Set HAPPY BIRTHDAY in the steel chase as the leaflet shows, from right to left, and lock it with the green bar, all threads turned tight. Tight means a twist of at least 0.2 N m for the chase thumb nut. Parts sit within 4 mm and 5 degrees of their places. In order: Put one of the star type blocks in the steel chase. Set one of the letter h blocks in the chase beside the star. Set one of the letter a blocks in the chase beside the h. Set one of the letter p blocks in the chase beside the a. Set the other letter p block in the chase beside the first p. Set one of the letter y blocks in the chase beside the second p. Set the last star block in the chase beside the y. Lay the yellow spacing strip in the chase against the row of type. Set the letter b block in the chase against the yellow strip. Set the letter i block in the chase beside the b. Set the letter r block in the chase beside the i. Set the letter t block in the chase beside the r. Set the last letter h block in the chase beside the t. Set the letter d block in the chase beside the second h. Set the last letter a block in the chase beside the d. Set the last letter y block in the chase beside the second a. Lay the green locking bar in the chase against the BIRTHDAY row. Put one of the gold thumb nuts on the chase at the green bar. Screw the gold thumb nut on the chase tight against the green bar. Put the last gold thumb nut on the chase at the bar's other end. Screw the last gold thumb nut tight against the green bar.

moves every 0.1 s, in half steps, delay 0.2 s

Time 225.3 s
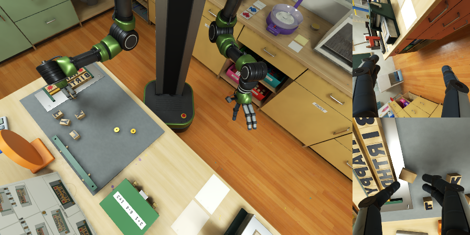C565 R380702371499600500567501426046t500468646i512531647m488531647e452650420 L593676329516562423489579561126t500575645i512426647m488426647e570650443

hold
hold
R498498500
hold
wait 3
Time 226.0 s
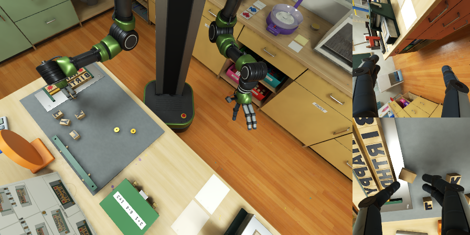C565 R380702371499600500567501426046t500468646i512531647m488531647e452650419 L593676329516562423489579561126t500575645i512426647m488426647e570650443

R501500504500484500500t500501500i500499500m500499500
R501500506498466500500t500505499i500496499m500496499
R501502508493444505500t500503500i500496500m500496500
R502502512485430512500t500503500i500498500m500497500
R502502514472422520500t500506499i500495499m500495499
